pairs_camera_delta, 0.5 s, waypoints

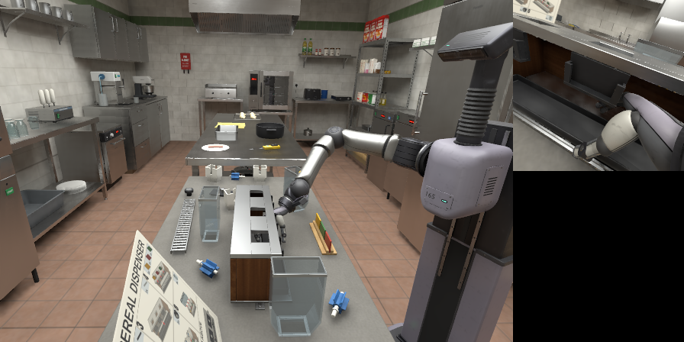R 48 226 948, -4 97 -23, -100 -5 -5, 71, tips 13 -2 104, 20 80 105, 5 81 105, -9 34 55. Base. Camera 563, 2 -94 -33

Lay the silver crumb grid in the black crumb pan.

position x=+69 y=-21 z=+8 rotation rx=+0.3 ry=+1.2 rz=-2.1 grip=+1 thumb thumb_x=+0 thumb_y=+0 thumb_z=+0 index index_x=+0 index_y=+1 index_z=+0 middle middle_x=+0 middle_y=+0 middle_z=+0 ring ring_x=+0 ring_y=+0 ring_z=+0 | base forward=+0 left=+0 turn_left=+0.0
